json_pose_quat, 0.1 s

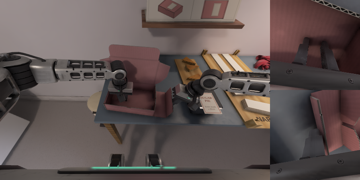R 369 -190 35, 6 38 -92, 14 91 39, 0. L 410 66 15, 0 0 -100, 7 100 0, 24. Base. Head 0 53. Camera 112 0 489, 60 0 -80, 0 -100 0
{"right": {"position": [0.369, -0.190, 0.035], "rotation": [0.015, 0.074, 0.978, 0.197], "gripper": 0.000}, "left": {"position": [0.410, 0.066, 0.015], "rotation": [0.002, 0.034, 0.999, 0.001], "gripper": 0.024}, "base": [0.000, 0.000, 0.000], "head": [-0.001, 0.926]}

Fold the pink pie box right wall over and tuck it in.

{"right": {"position": [0.370, -0.187, 0.014], "rotation": [0.008, 0.074, 0.989, 0.129], "gripper": 0.001}, "left": {"position": [0.408, 0.067, 0.001], "rotation": [-0.001, 0.033, 0.999, 0.001], "gripper": 0.025}}
